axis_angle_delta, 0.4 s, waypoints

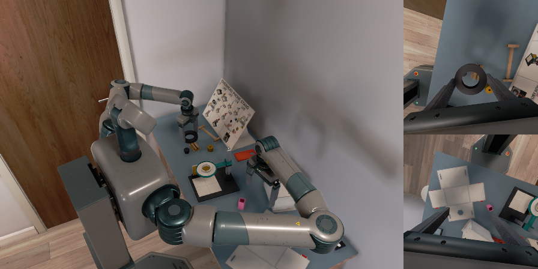R 489 -184 273, 0 0 -100, 0 100 0, 128. L 529 435 115, 3 0 -100, 96 27 3, 93. Base. Camera -147 -739 1317, 41 63 -66, 83 -56 -2

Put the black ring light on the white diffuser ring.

right position: 0.0 0.0 0.0; rotation: 0.94 -0.32 0.08 0.1
left position: -4.4 -15.8 4.9; rotation: -0.65 -0.76 -0.01 0.8; gripper: 8.7
base: 0.0 0.0 0.0
